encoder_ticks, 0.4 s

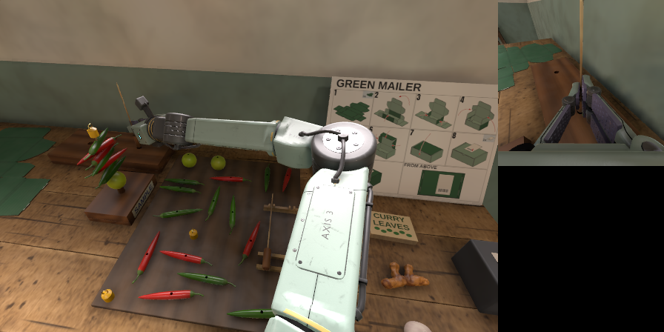R joints 21 102 -98 97 -131 17 56, 811 443 971, 47 82 -34, 87 -50 1, 2. Torso joints 618. Base. Camera 240 12 1357, 75 11 -65, 15 -99 0
2283,3209,930,3154,553,2245,2684,2,618,0,0,2048

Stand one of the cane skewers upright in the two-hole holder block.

2283,3180,933,3154,530,2253,2678,0,618,0,0,2048
